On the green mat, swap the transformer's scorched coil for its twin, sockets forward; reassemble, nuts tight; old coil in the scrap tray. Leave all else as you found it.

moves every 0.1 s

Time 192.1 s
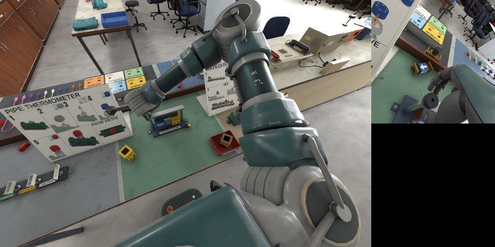C558 R452624339501600500461501592035t515522624i523572625m507572625r490540566l479539559e530535333 E476557

R500500499500442500500
R500500500500446500500
R499500499500453500500e513480494
R498499499499458500500
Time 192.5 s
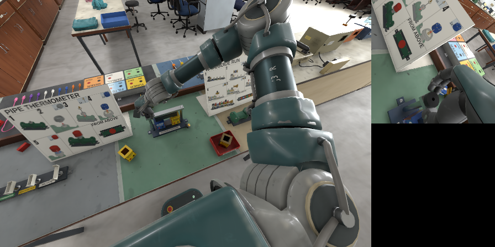C558 R452624338501600500410501543035t515522624i523572625m507572625r490540566l479539559e542530331 E476557

R498498500500470501500
R498497502500486502500
hold
R500499499500500500500
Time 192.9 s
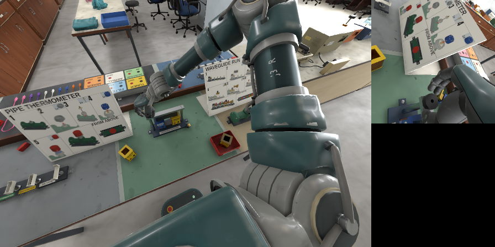C558 R452624339500600500403500525035t515522624i523572625m507572625r490540566l479539559e538521329 E476557

R500500499
Rt500502501i500498501m500498501
Rt500504501i500497501m500496501
Ri500496500m500495500
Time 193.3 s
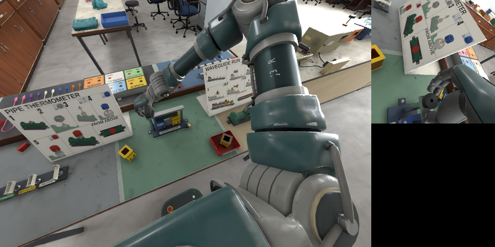C558 R452624339500600500403500525030t515524625i523570626m507570626r490540566l479539559e537521329 E476557

Rt500506500i500494500m500494500
Rt500501500i500494500m500494500
Ri500495500m500495500
Rt500503499i500499499m500499499
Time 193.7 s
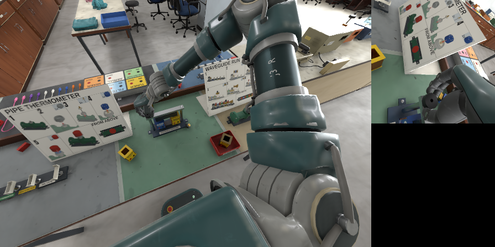C558 R452624339500600500403500525025t514525625i524564626m507564626r490540566l479539559e537521329 E476557

Rt501511498i500497499m499497499r500500499
Rt502517495i499494498m499495497r500500497l500500497
Rt502521494i499492498m499492497
R499500497500503500500t502519495i499491498r500500497
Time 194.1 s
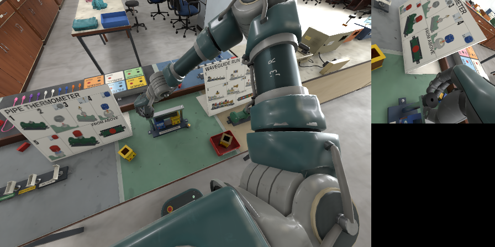C558 R452624339500600500403500525021t514528624i524564625m506564625r490540563l479539557e537521329 E476557

R499500497500516500500i499491497m500492497r500500497l501501498
R499500498500529500500t503518495l501501498
R500500499500538500500r500500497l501501498e510533509
R499500499501546500500l500500498
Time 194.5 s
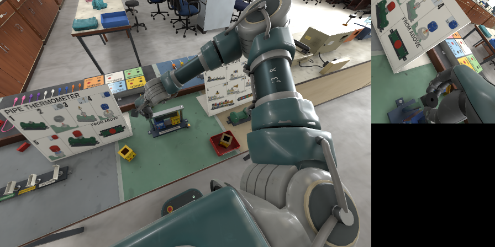C558 R452624339501600499421501561021t514528624i524564625m506564625r490540560l479541554e543532332 E476557

R499500498501554500500r500501497l500500498e473516505
R499499498501558501500
R499500498500560501500r500501498l500501498
R499500498500560500500e451511498
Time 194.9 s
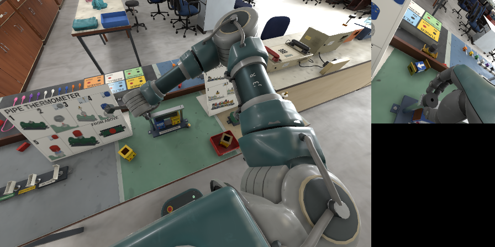C558 R452624339499600500488500599021t514528624i524564625m506564625r490541558l479541552e530538333 E476557

R499500498500560500500t504518495r499501498
R499500498500560499500
R500500498499560500500
R500500498499560500500
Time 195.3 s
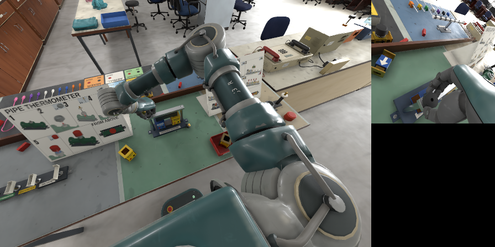C558 R453624339499600500565500576021t514528624i524564625m506564625r490542556l478541551e514544331 E476557

R500500498499560500500e469514491
R500500497500560499500e473511491
R500500497500560499500
R500500498500560500500
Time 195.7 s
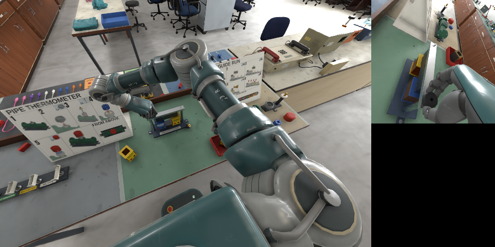C558 R453625339500600500600500503021t515528624i524564625m506564625r490542556l478541551e504551328 E476557

R500500498500559501500
R500500498500559501500e500504500
R500500498500559500500
R500499498500560500500
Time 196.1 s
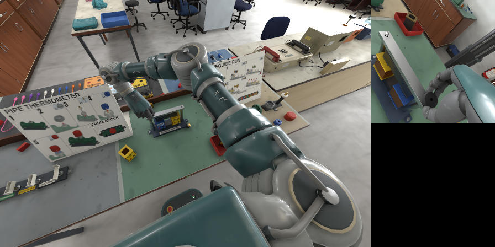C558 R453624339500600500570500429021t516528625i524564625m506563625r490542556l478541551e504553328 E476557

R501500498500560501500
R501500498500559501500
R501500498500559500500
R501500498500560500500
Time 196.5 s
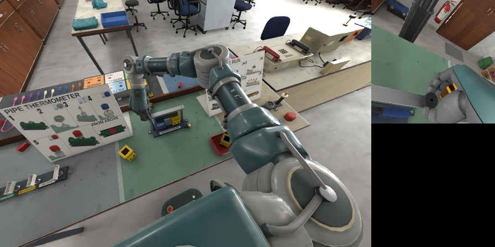C558 R452624339501600500495500400021t515528625i524564625m506563625r490542556l478541551e519556333 E476557

R500500498501560500500
R500500498501560501500
R500500498501559501500
R500499498501555501500
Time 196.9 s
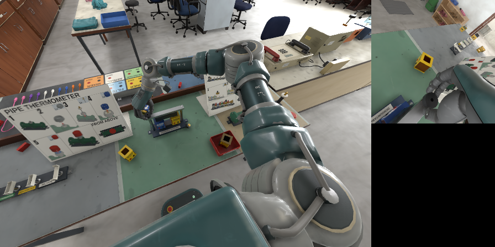C558 R452624339501600500423501436021t514528624i524564625m506564625r490542556l478541551e541554334 E476557

R500500498501550501500
R500499498501540501500
R500499497501523501500
hold
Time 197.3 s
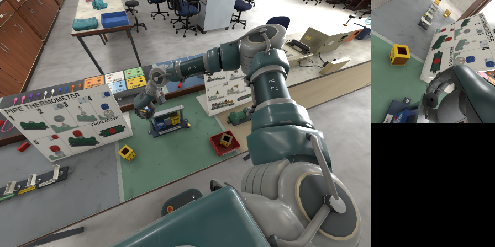C558 R452624339500600500403500477021t514528624i524564625m506564625r490542556l478541551e549545333 E476557

hold
hold
R500499498501497500500t502511498i499494499m500496499r500501500
R500499498500495500500t500502500i500499500m500499500r500500499
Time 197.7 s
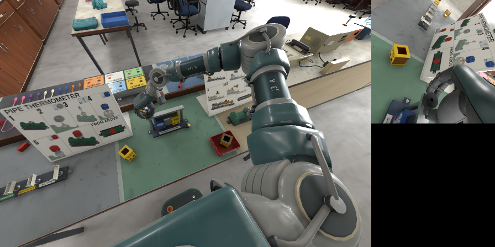C558 R452624339500600500403500475022t514528625i524565625m506564625r490542556l478541551e550545333 E476557

R500499498500489500500t500499500i500501500m500501500r500499500
R500499498500481500500t500499500i500501500m500501500r500499500
R500500498501465500500t500498499i500502499m500502499
R500500498500451500500t500498500i500502500m500502500r500501500
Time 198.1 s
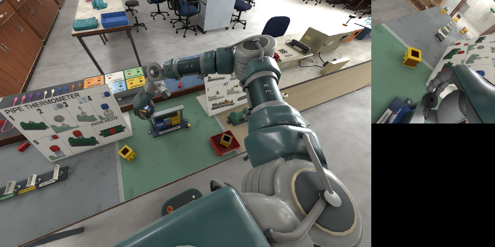C558 R452624339500600500417500444026t514526624i524567625m506567625r490541556l478541551e547551334 E476557

R499500498500444499500t500495500i500505500m500506500r500499502l500499501
R499500498500442500500m500506500r500499506l500499503
R499500498500442500500t501497500i499503500m500504500l501497504
R500500498500442499500t501499500l501499505
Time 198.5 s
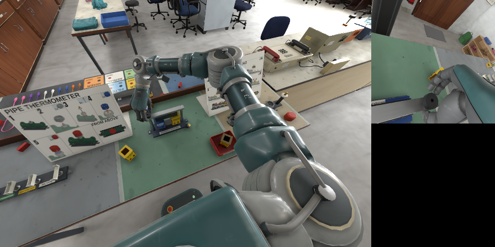C558 R452624339499600499482499402036t514521625i524572625m506573625r490540562l479539555e529558334 E476557

R500499498501442499500t501500500r500500502l500500503
R500499498501441499500r500500502l500500503
R500499499501441499500r500500502
R500499500502442499500r500500502
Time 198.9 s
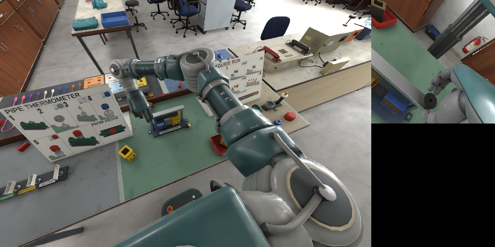C558 R452624339499600499559499419036t515521625i523572625m506573625r490540564l479539558e510557330 E476557

R500499500502442499500r500500502l500500501
R500499500502442499500e483485493
R500499499501442499500
R500499499501442500500
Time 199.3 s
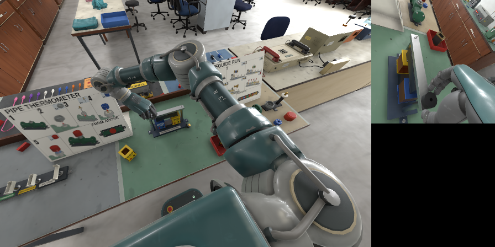C558 R453624339500600500599500486036t515521625i523572625m506573625r490540566l478539559e503552328 E476557

R500499499500442500500
R500499499500442500500
R500499499501442499500
R499499499501443500500e519476504
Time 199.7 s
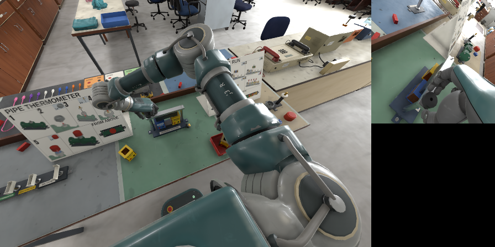C558 R453624339500600500578500562036t515521625i523572625m506573625r490540566l478539559e507544329 E476557

R499499499500443500500
R499499499500443500500
R500500499500442499500
R500499499501443500500
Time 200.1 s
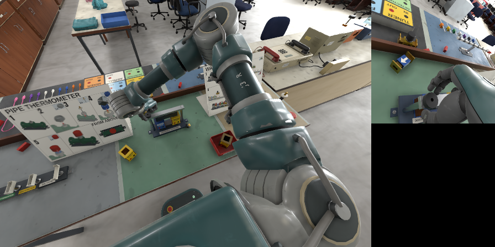C558 R453624339501600500510500600036t515521625i523572625m506573625r490540566l478539559e518536331 E476557

R500499499500443500500
R499499498500443500500
R499500499500442500500e551502502
R500500499500444500500
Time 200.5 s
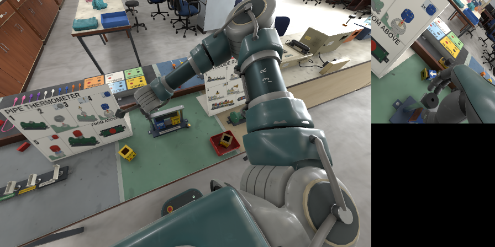C558 R452624339501600500435501576036t515521625i523572625m506573625r490540566l478539559e537533333 E476557

R500500500500450500500
R499499500500457500500
R498500499500463501500e485467490
R498498500500476501500e481470491
